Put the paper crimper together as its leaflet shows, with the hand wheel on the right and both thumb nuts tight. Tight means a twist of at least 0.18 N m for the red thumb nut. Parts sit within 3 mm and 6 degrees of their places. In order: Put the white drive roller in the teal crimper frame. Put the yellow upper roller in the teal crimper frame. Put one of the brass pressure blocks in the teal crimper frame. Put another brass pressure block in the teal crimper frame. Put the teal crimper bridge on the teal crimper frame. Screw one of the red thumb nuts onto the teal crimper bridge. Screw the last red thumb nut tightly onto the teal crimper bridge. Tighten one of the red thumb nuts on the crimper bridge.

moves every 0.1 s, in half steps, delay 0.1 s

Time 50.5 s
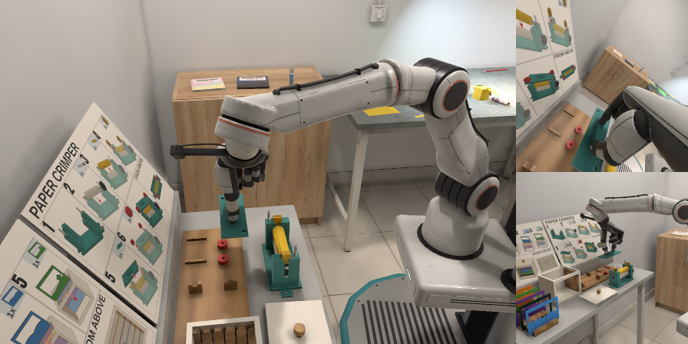C532 R488629426498600500489500599022t521535676i522595678m509563589r486560580l469559572e588568441

R601498478
R597500480500502496500
R573510487
R546518492
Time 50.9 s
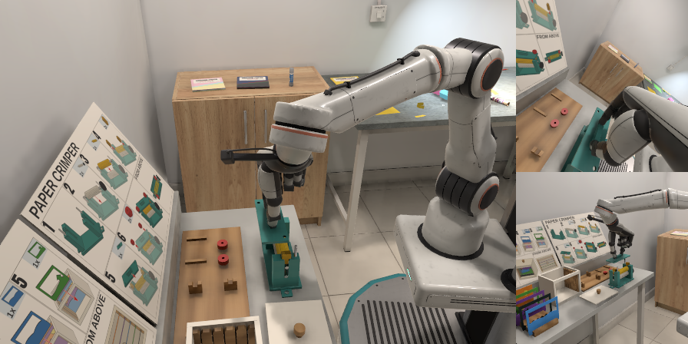C532 R508629422498600500489500599023t522535676i522595678m509564589r486561579l469559572e604559445

R522514499
R506504501
hold
hold
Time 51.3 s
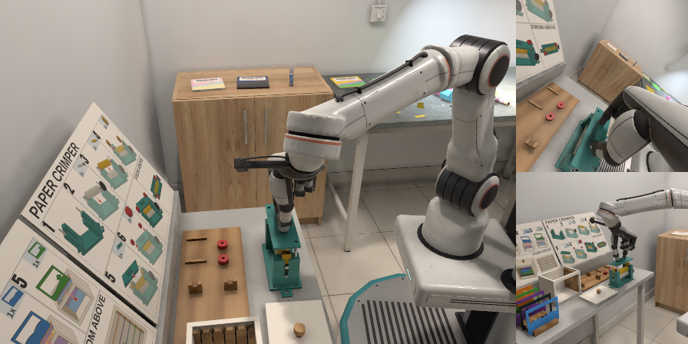C532 R512632421500600500489500599023t522535676i522595678m509564589r486561579l469559572e607558446

R502498504
R503500506498500499500
hold
R502504504
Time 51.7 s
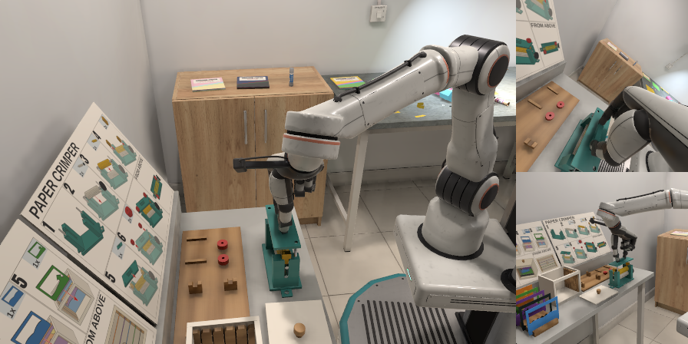C532 R512632421500600500490500599023t522535676i522595678m509564589r486561579l469559572e607558446

R502510501
R502518501
R502520501
R502518501
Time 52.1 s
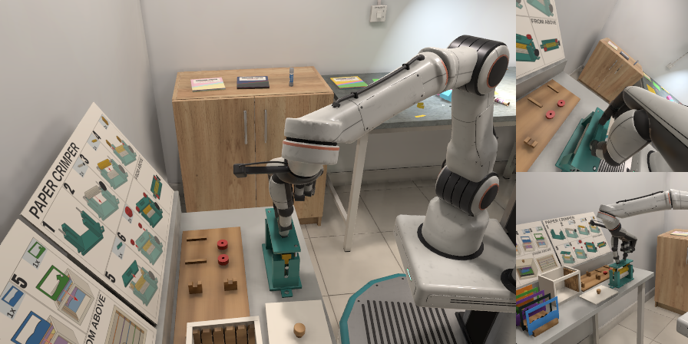C532 R512635421501600500490500599023t522535676i522595678m509564589r486561579l469559572e606558446

R501508503
R502500504
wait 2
R502502501500498500500t501513497i501488497
Rt500504499i500496499
